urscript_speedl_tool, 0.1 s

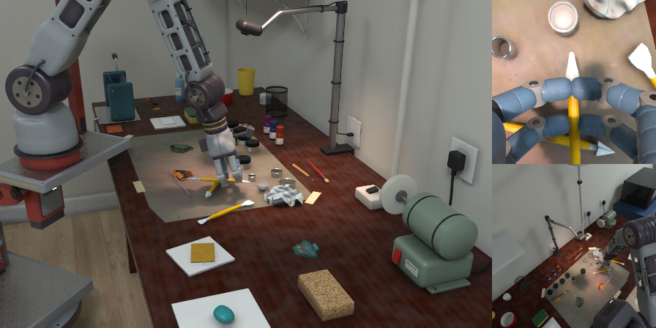R -33 618 1300, 26 97 0, 2 -1 -100, 0, tips 18 -8 130, 18 5 130, -18 10 130, -18 -11 130. Base. Camera 648, 0 40 92, 100 0 0

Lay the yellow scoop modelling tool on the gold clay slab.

speedl(in_tool([0.029, 0.002, -0.086, -0.03, 0.12, -0.01]), a=5)
rq_move(255)
set_thumb([0.000, 0.000, 0.000])
set_index([0.000, 0.000, 0.000])
set_middle([0.000, 0.000, 0.000])
set_ring([0.000, 0.000, 0.000])
set_base([0.000, 0.000, 0.00])
